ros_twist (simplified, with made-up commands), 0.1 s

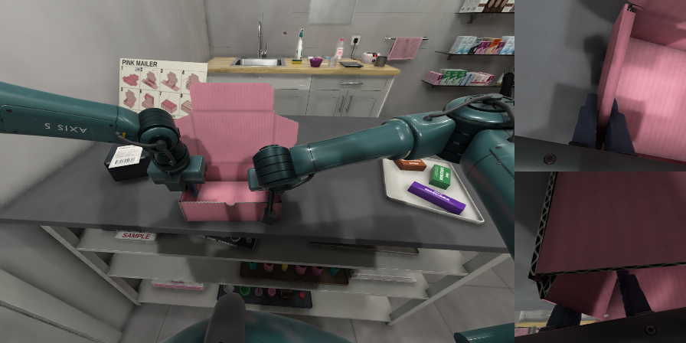R 485 -102 46, 63 -17 -76, 11 99 -13, 35. L 483 119 41, 25 -3 -97, -12 -99 0, 9. Camera 114 -10 393, 77 -10 -63, -12 -99 0

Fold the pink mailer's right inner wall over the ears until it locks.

right_twist: {linear: {x: 0.003, y: -0.016, z: -0.006}, angular: {x: 0.10, y: -0.01, z: 0.00}}
right_gripper: {position: 0.013}
left_twist: {linear: {x: 0.000, y: 0.000, z: 0.000}, angular: {x: 0.00, y: 0.00, z: 0.00}}
left_gripper: {position: 0.000}
